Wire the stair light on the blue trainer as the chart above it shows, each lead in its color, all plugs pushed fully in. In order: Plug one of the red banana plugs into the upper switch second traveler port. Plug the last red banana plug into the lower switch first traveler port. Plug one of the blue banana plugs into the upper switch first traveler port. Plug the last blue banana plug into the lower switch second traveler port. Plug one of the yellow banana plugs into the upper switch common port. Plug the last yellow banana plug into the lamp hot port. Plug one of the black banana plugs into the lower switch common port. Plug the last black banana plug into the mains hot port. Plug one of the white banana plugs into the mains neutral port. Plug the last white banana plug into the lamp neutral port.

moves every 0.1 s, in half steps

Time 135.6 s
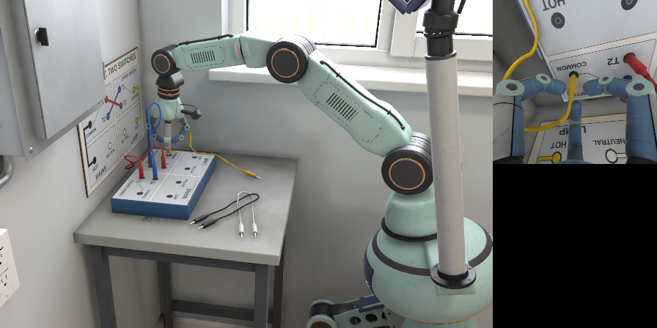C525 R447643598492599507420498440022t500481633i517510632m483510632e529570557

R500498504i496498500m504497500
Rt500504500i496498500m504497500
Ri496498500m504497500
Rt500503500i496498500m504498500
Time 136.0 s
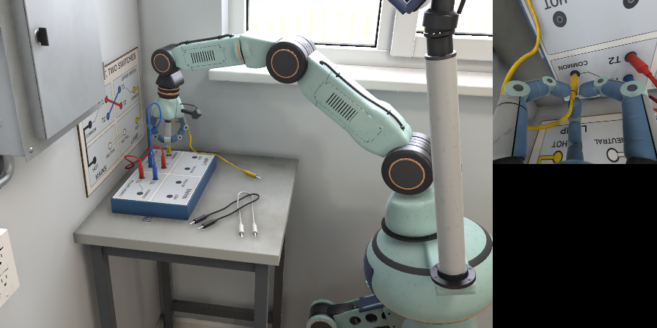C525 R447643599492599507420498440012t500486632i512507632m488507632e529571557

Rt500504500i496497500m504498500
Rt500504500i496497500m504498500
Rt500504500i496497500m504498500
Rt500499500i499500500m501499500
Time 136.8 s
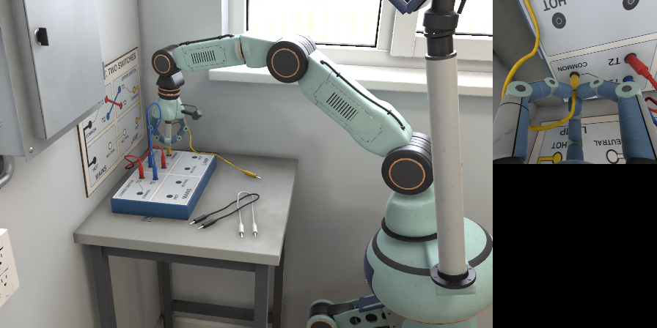C525 R447643599492599508420498440006t500488632i509505633m490506633e530570557

R501518498t500506497i493496495m507496495
R500524500m508495495
R498526499i492495494m509495494
R498528499t500507497i491495494m510494494
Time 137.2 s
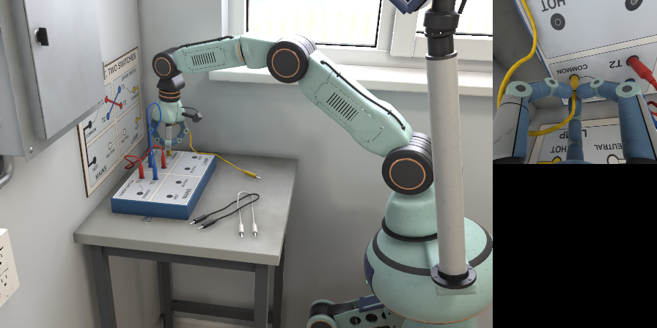C525 R447645599492599508420498440006t500488632i509505632m490506633e529570557

R498524499
Rt500508496i490494493m511493493
hold
Rt500509495i489493492m512493491
Rt500510495i488493491m513492491
R500518500
R500506500t500511494i487492490m514491490
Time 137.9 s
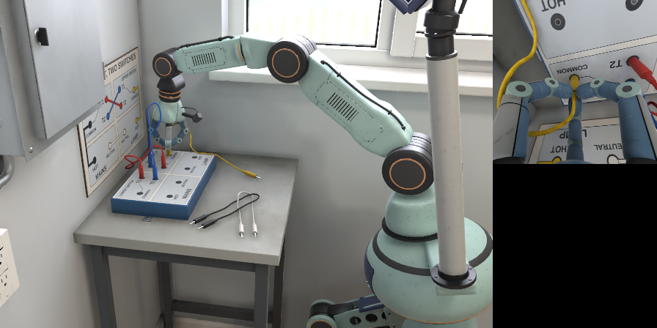C525 R447645599492599508420498440006t500489632i509506632m490506633e529570557

R500500500i486491490m515491489
R500500500t500511493i485491488m516491488
R500500500t500509495i488493491m513492491
R500500500t500495504i502501502m499500501
Rt500479509i520511509m481511508
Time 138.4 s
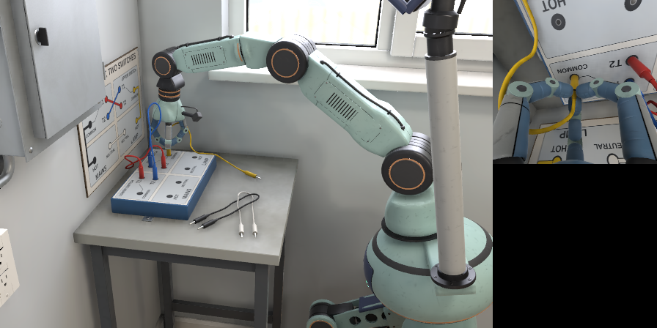C525 R447645599492599507420498440007t500488634i509505634m490506634e529570557

Rt500473509i527515510m474515509
Rt500475507i526515509m474515509
Ri514508503m486508504
Rt500492502m495503501
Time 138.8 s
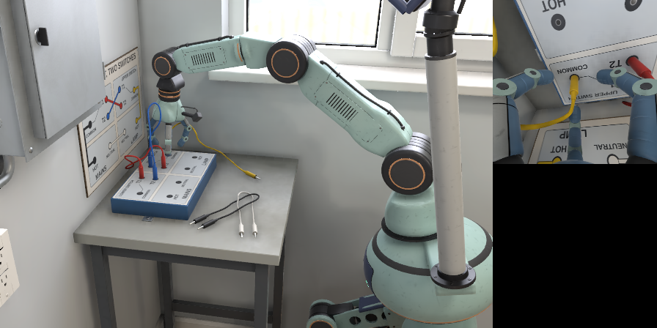C525 R447645599492599507420498440065t500460644i535520644m464521644e529570557

Rt500498500
Rt500499499
hold
R500498500t500500499
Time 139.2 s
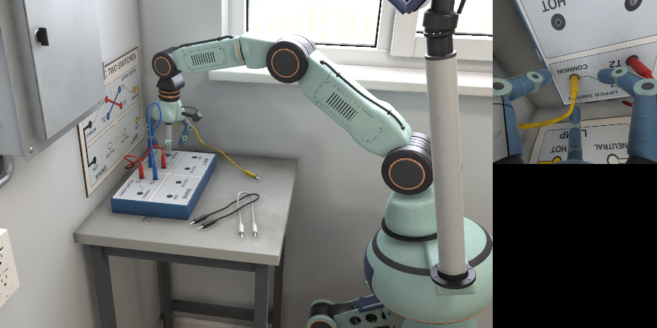C525 R447645599492599507420498440067t500459643i536521644m464521644e529570557

R500496500
R499492497
R500484496501500503500
R501474487503500507500
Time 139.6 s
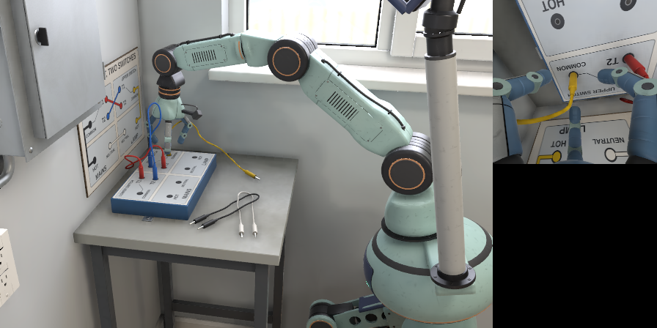C525 R447642598491599508420497440067t500459643i536521644m464521644e530569556

R504466474504500512500
R506458461505500518500t500500501
R508452450507500523500
R508448443509500527500
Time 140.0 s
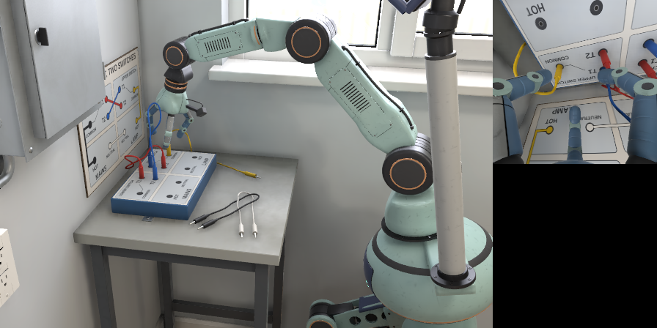C525 R448633589476596513421488440067t500459643i536521644m464521644e540557549

R508446439511498528500
R514450445505506522500
R525460457494518513500
R535474470487534509500
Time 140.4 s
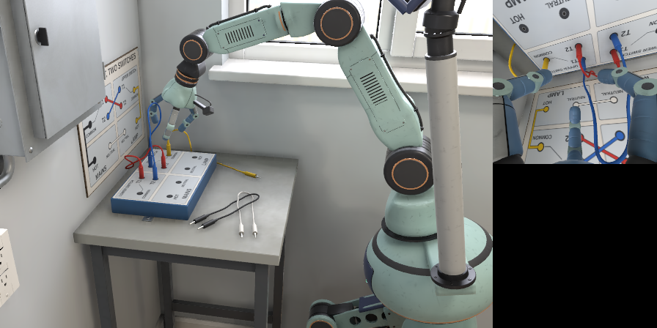C525 R452623578464592517418477447067t500459644i536521644m464521644e553545541

R542486482479552510500
R547496490475560517500
R550504496475562524500
R551510502476562527500
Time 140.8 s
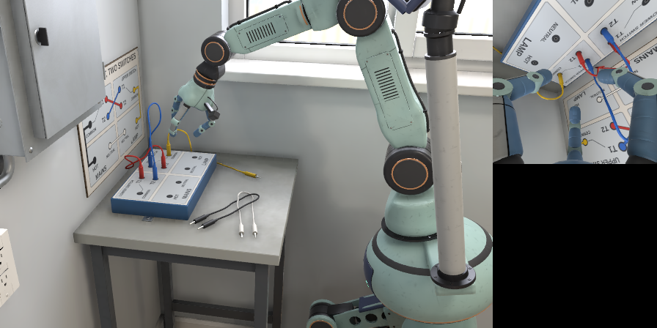C525 R462622576457588519410458493067t500459644i536521644m464521644e564539537

R554512504474560526500
R556514505472560525500
R557516508471560524500
R557518508468558517500t500506495i490494489m510494489
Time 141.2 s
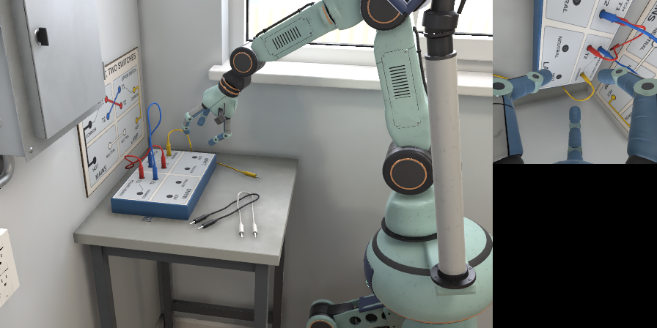C525 R472625577450584521425445537067t500459644i536521644m464521644e576535533

R558520509463558510500t500511490
R556520512462560504500t500511490i490494491m509494491
R555520511460560496500t500508494i492495497m508495497
R550520511463558488500t500504497i495497499m505497499
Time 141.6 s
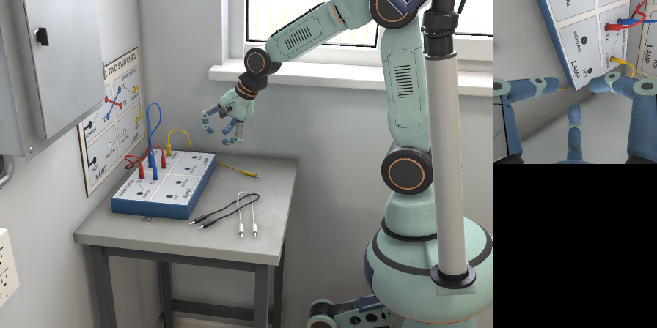C525 R487630579457589518458463583038t500472634i523513633m477513633e581534531

R550522511464558482500t500503499i495497500m505497500
R547524511466560479500t500504500i496498500m504498500
R546524513470560476500t500506500
R545526512475562477500t500500499i496498498m504498498
